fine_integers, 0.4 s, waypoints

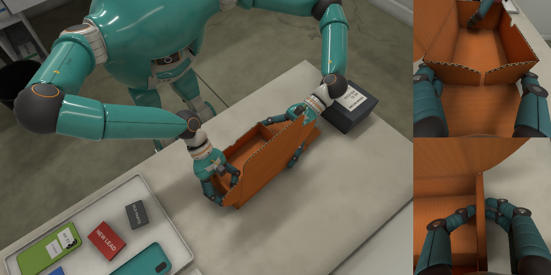R 606 -106 28, 65 8 -76, 12 -99 0, 15, tips 0 -19 142, 12 14 146, -12 11 145. L 554 91 30, 5 -88 -48, -100 -5 -1, 126, tips 0 75 145, 12 -79 143, -12 -74 146. Base. Camera 820 -270 794, -45 24 -86, 55 84 -5
60611,-10606,2839,-28989,-1756,-10753,1468,0,-1895,14229,1152,1441,14643,-1151,1124,14497,55358,9083,2990,16137,-15367,9638,12610,0,7516,14502,1152,-7912,14333,-1151,-7413,14592,0,0,0

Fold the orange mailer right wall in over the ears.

62227,-10465,2719,-28865,-1761,-11107,1363,0,-1826,14231,1151,1396,14599,-1152,1065,14514,55321,9098,3017,16128,-15396,9636,11985,0,5511,15151,1152,-7306,14612,-1151,-5148,15195,0,0,0
